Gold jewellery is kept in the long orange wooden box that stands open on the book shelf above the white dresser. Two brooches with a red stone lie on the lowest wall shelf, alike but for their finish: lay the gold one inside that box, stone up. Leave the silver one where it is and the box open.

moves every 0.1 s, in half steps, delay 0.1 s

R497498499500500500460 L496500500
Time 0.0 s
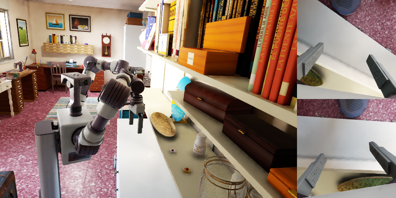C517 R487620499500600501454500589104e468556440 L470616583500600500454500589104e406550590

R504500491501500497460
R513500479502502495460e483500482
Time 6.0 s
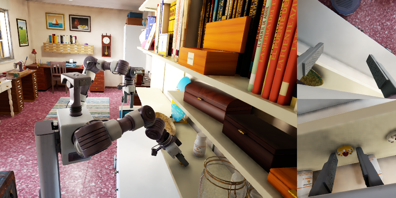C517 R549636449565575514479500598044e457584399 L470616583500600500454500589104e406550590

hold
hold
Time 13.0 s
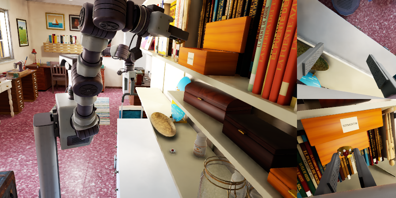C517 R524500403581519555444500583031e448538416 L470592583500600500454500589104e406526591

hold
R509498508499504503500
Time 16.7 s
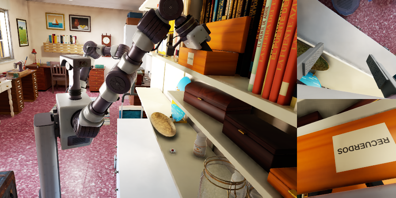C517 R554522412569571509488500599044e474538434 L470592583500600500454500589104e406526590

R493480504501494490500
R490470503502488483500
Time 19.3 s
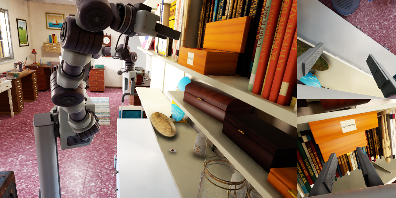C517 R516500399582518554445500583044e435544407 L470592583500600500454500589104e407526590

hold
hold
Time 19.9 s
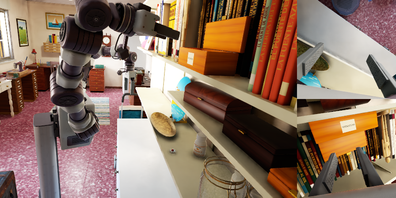C517 R516500399582518554445500583044e434544407 L470592583500600500454500589104e407526590

R494498501
hold
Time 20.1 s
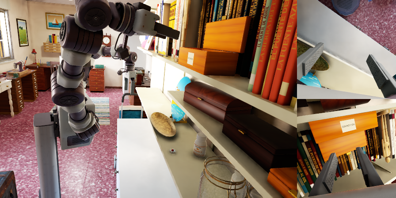C517 R516500399582518554445500583044e435544407 L470592583500600500454500589104e407526590

hold
hold
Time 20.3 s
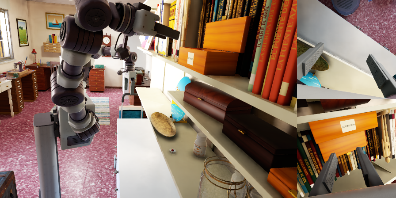C517 R516500399582518554445500583044e435544407 L470592583500600500454500589104e406526590

hold
hold
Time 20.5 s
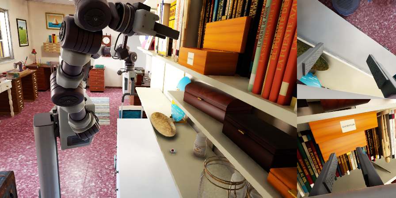C517 R516500399582518554445500583044e435544407 L470592583500600500454500589104e406526590

hold
hold
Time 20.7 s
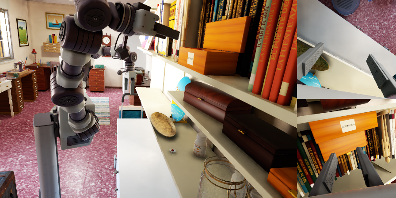C517 R516500399582518554445500583044e435544407 L470592583500600500454500589104e406526590

hold
hold
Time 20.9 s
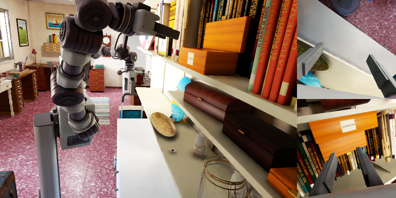C517 R516500399582518554445500583044e435544407 L470592583500600500454500589104e406526590

hold
hold
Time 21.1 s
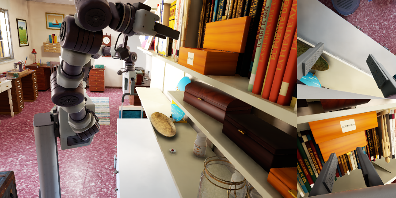C517 R516500399582518554445500583044e435544407 L470592583500600500454500589104e406526590

done
